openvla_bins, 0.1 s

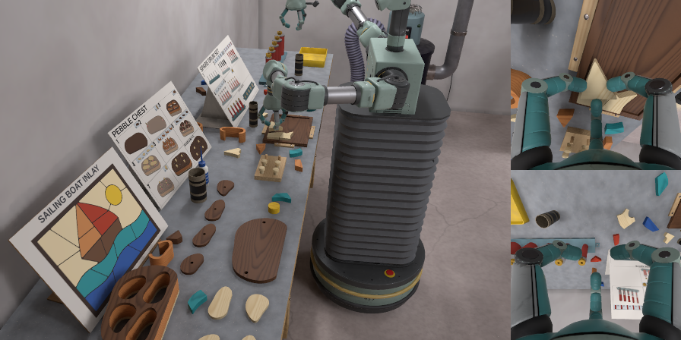R 183 -655 2216, 0 83 56, -67 42 -62, 45, tips 0 -30 132, 27 15 133, -27 15 133. L 76 -178 1963, 0 83 55, 77 -36 53, 31, tips 0 25 132, 20 -11 133, -20 -11 132. Base. Camera 981, 0 -83 -55

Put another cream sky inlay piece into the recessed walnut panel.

128 128 128 128 128 128 81 128 128 128 128 128 128 128 128 128 128 130 129 128 128 128 49 128 128 128 128 128 128 128 128 128 128 128 128
